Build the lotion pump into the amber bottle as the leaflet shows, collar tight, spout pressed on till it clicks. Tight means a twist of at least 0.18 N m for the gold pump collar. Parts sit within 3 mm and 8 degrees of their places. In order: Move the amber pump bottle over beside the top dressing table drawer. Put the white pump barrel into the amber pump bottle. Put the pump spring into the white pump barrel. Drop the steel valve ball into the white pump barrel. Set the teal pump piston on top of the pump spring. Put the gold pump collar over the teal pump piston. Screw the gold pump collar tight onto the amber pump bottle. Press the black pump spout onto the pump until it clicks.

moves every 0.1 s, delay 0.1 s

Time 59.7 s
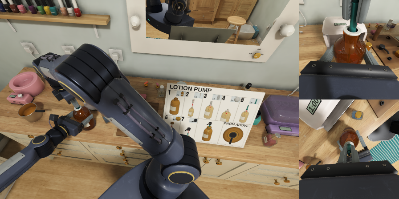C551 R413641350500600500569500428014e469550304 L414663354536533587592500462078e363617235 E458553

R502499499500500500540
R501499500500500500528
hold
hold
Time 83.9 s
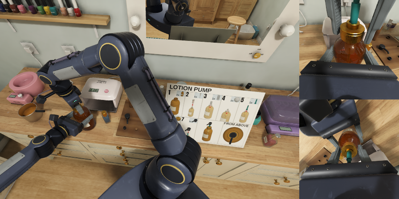C551 R412648349501600500426500568044e481556330 L414663354536534587592500462078e363617235 E458553

hold
R501499500500508501500
R501499499500527501500
R501499499500545500500
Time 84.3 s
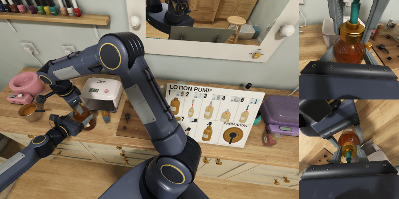C551 R412648349500600500429500570042e481556330 L414663354536534587592500461078e363617235 E458553

R501499499500552500500
R501499499500553500500
R502499499500553500500
R502499499500553500500
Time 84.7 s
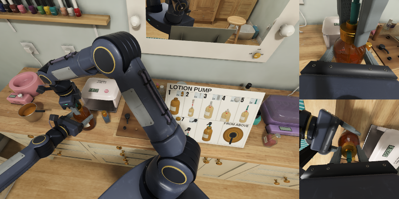C551 R412648349500600500489500599042e478554325 L414663354536534587592500461078e363617235 E458553

R501499499500553500500
R501499499500553500500e488498484
R501499499500554500500
R501499499500554500500
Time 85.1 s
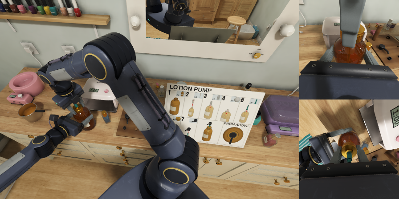C551 R412648349500600500561500579042e475552319 L414663354536534587592500461078e363617235 E458553

R501499499500553500500
R501499499500553500500
R501499499500552500500
R502499499500548500500
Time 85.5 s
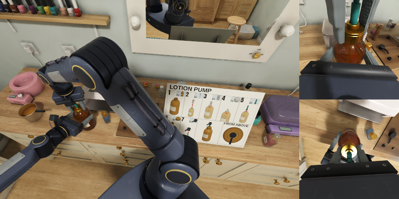C551 R412649349500600500599500515042e471552313 L414663354536533587592500461078e363617235 E458553

R502499499500536500500
R501499499500523500500 L501500500
R501499500500516500500
R501499499500513500500
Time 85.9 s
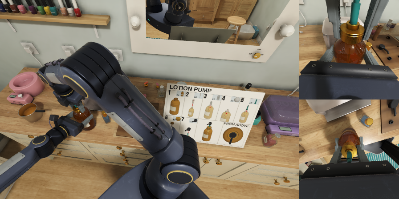C551 R412649349500600500592501462042e469552308 L414663354536533587592500461078e363617235 E458553

R501499499500510500500
R501499499500509500500
R501499499500508500500
R501499500500508500500
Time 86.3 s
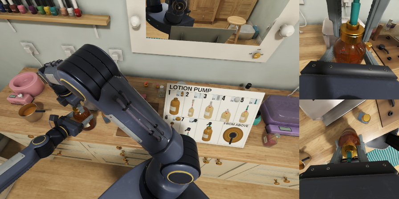C551 R412649349500600500585500448042e468552307 L414663354536533587592500461078e363617235 E458553

R501499499500507500500
R501499499500506500500
R501499499500506500500
R501499499500506500500
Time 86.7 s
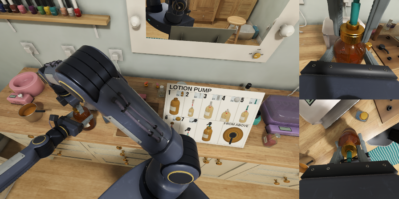C551 R412649349500600500579500439042e467552306 L414663354536533587592500461078e363617235 E458553

R501499500500506500500
R501499500500506500500
R501499500500505500500
R501499499500504500500
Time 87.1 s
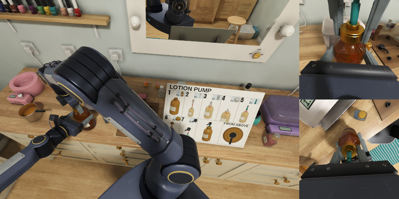C551 R412649349500600500574500433042e466553306 L414663354537534587592500461078e363617235 E458553

hold
R501499500500503500500
hold
R501499500500503500500
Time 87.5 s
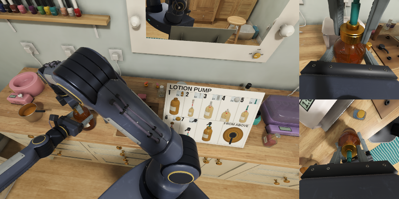C551 R412649349500600500572500431042e466553305 L414663354537534587592500461078e363617235 E458553

R502499500500503500500
R502499500500503500500
R501499500500503500500
R501499500500503500500
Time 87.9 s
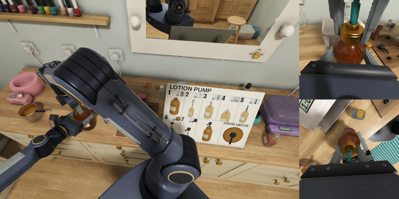C551 R412649349500600500570500428041e466553305 L414663354537534587592500461078e363617235 E458553

hold
R501499499500503500500
R501499499500505500500
R501499499500506500500
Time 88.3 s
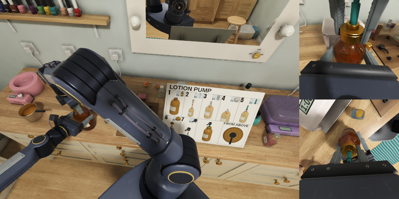C551 R412649349500600500568500426041e466553305 L414663354537534587592500461078e363617235 E458553

R501499500500505500500
R501499500500498500500 L501499500500500500500
hold
hold
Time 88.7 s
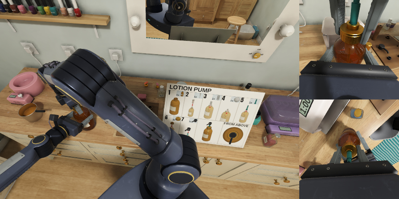C551 R412649349500600500565500424041e466553305 L414663354537534587592500461078e363617235 E458553

hold
hold
R502499499500499500512
hold
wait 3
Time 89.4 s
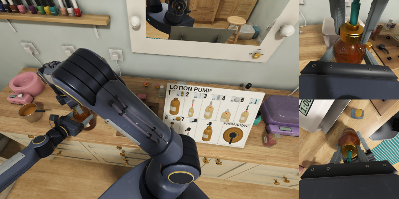C551 R412649349500600500566500425048e466553305 L414663354537534587592500461078e364617235 E458553

hold
R501493500
R501480500
R502464500500497500500
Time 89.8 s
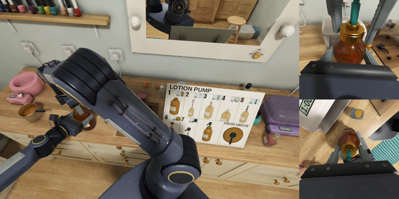C551 R412647349500600500566500425053e466553305 L414663354537534587592500461078e364617235 E458553

R505452500500491500500
R510447501500487500500
R516446503500485500500
R525452505500486500500
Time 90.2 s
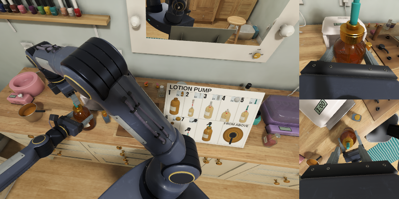C551 R415628350500600500576500435053e473547304 L414663354537534587592500461078e364617235 E458553

R535459506500486500500
R544473508500486500500
R551490509500485500500
R551508510500486499500
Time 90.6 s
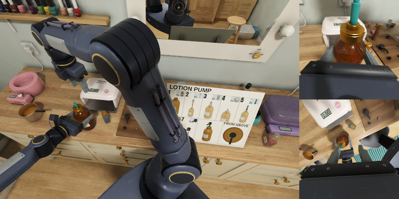C551 R430613353499600501588501452053e488539304 L414663354537534587592500461078e363617235 E458553

R549521509500486499500
R543531508500486499500
R540539507500486500500
R534543505500486500500
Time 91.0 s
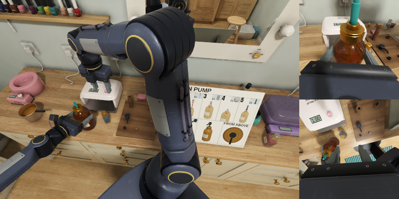C551 R449623357500600500596500471053e501535306 L414663354537534587592500461078e363617235 E458553

R529545504500486500500
R525548504500486500500
R521550503500486500500
R517551502500486500500
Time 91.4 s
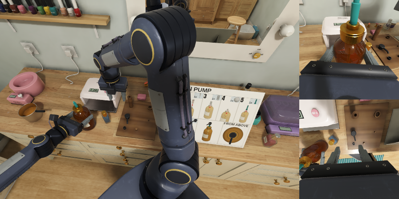C551 R460643359500600500600500491053e503536312 L414663354537534587592500461078e363617235 E458553

R514553502500486500500
R509551501500486500500
R506548500500485500500
R503539500501489500500
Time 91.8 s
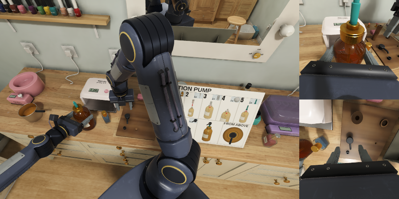C551 R465665360500600499599500512053e496543322 L414663354537534587592500461078e363617235 E458553

R503529499501494500500
R501516499
R501506499500500501500
hold
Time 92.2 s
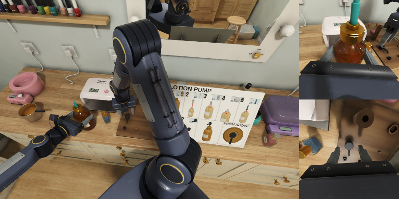C551 R466676360500600500598500520053e490549328 L414663354537534587592500461078e363617235 E458553

hold
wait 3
R499499499
hold
hold
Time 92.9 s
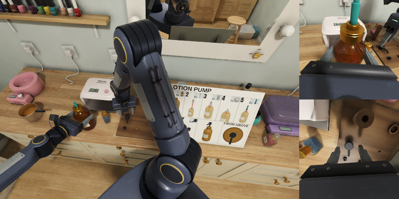C551 R466676360500600500598500520053e491549329 L414663354537534587592500461078e363617235 E458553

hold
R501509500
R502517500
R502519500
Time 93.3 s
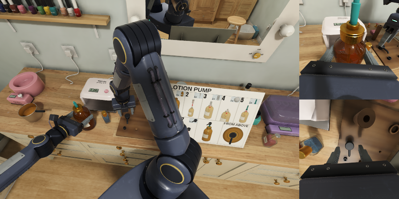C551 R465677360500600500598500520053e490550330 L414663354537534587592500461078e363617235 E458553

R501515499
hold
R500502499
hold
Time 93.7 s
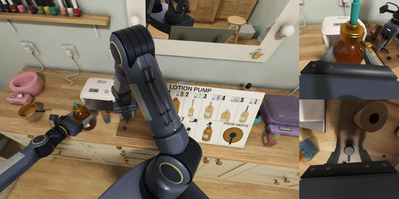C551 R466684360500600500598500520053e487554333 L414663354537534587592500461078e363617235 E458553

hold
R501499500500500500467
hold
hold
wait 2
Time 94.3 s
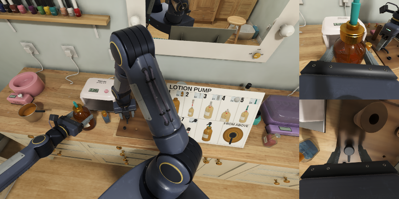C551 R466684360500600500598500520045e487554333 L414663354537534587592500461078e363617235 E458553

hold
hold
hold
R501492499500500500491
R501478499500501500500
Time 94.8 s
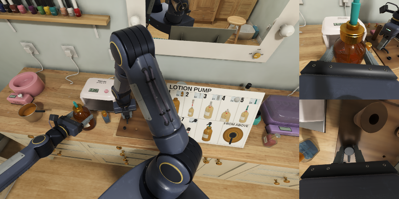C551 R466684360500600500598500520028e487554333 L414663354537534587592500461078e363617235 E458553

R499463499500502500500
R496450498500504500500
R492444498500505500500
R488443497500506500500
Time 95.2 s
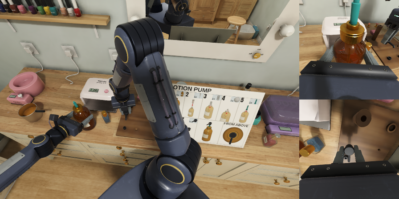C551 R465670360500600500599500517028e493546326 L414663354537534587592500461078e363617235 E458553

R482445496500506499500
R476446494500506499500
R469451493500506500500
R463456492500506500500
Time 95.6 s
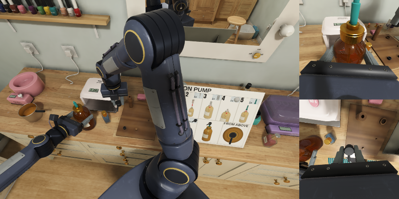C551 R457647358500600500600500508028e500538315 L414663354537534587592500461078e363617235 E458553

R457462491500505500500
R452468490500505500500
R450475489500506500500
R446481488500506500500e462512493
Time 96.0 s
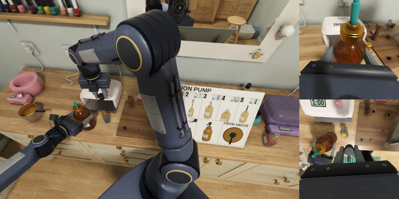C551 R440631355500600500600500500028e495538310 L414663354537534587592500461078e363617235 E458553

R446489488500506500500e459516494
R450497489500505501500e461519497
R461505492500504501500
R478511495500503501500
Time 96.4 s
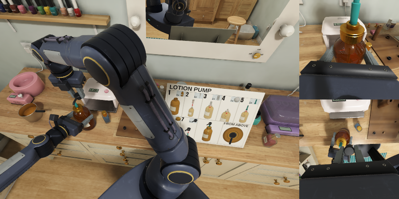C551 R418626350501600500600499492028e480544308 L414663354537534587592500461078e364617235 E458553

R492511498
hold
hold
hold
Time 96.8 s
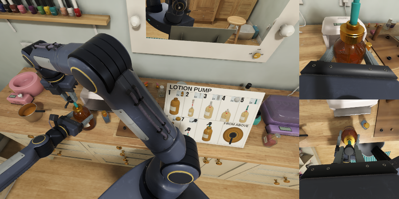C551 R412629349500600500599500489028e475547308 L414663354537534587592500461078e364617235 E458553

hold
hold
R502500500
hold
hold
R502499499
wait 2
R501500500
hold
R501502500500499500500
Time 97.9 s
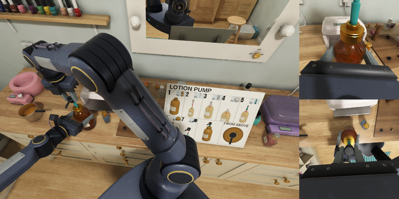C551 R412630349500600500599500489028e475547308 L414663354537534587592500461078e363617235 E458553

R501503500
R502504500
R502504499
R501504499
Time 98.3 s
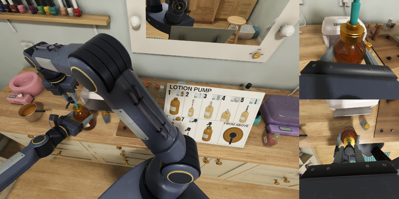C551 R412631349500600500600500490028e475547308 L414663354537534587592500461078e363617235 E458553

R501503499
R501504500
R501504500
R501503499
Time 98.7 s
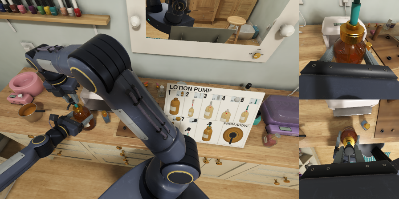C551 R412633349500600500600500490028e474547308 L414663354537534587592500461078e363617235 E458553

hold
R501499500
R501499500
hold
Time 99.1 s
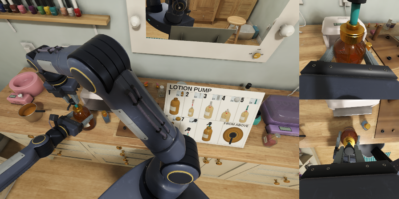C551 R412633349500600500600500490028e474548308 L414663354537534587592500461078e363617235 E458553

hold
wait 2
R502501499
R502503499
R501505499
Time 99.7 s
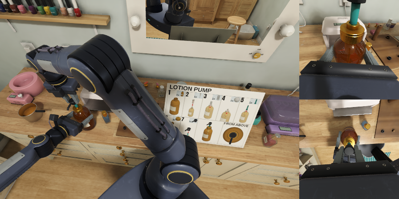C551 R412634349500600500600500490028e474548308 L414663354537534587592500461078e363617235 E458553

R501507499
R502509499
R502510500
hold
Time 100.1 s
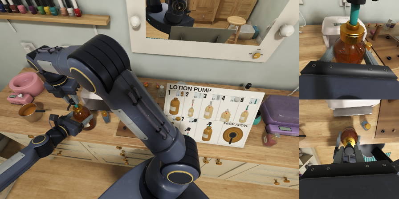C551 R412634350500600501600501490028e474548308 L414663354537534587592500461078e363617235 E458553

hold
R502505499
R502500499
R502496499
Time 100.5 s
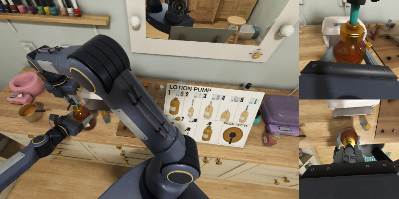C551 R412634350500600500600500490028e474548309 L414663354537534587592500461078e363617235 E458553

R501492499
R501491499
R501493499
hold
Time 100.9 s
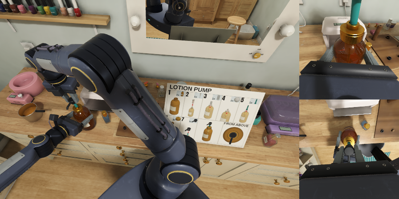C551 R412632349500600500600500490028e475547308 L414663354537534587592500461078e363617235 E458553

R501497500
hold
hold
hold
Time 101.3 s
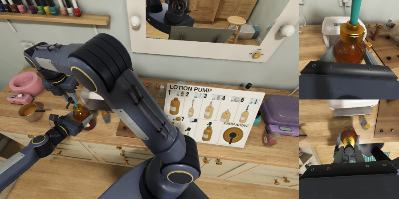C551 R412631349500600500600500490028e475547308 L414663354537534587592500461078e364617235 E458553

R502502499
R502506499
R501507499
R501506500
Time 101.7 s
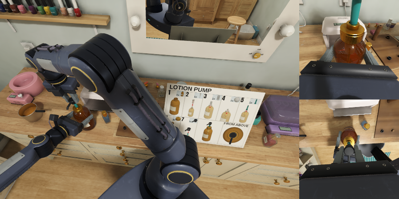C551 R413633349500600500600500490028e475547308 L414663354537534587592500461078e363617235 E458553

hold
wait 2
R501499499500500500528 L501499500500500500526
hold
hold
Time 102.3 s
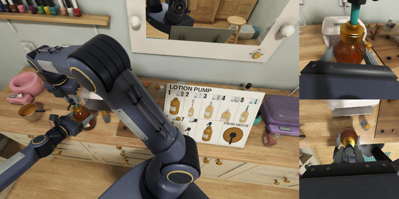C551 R413634349500600500600500490028e474548308 L414663354537534587592500461078e363617235 E458553

hold
hold
hold
hold
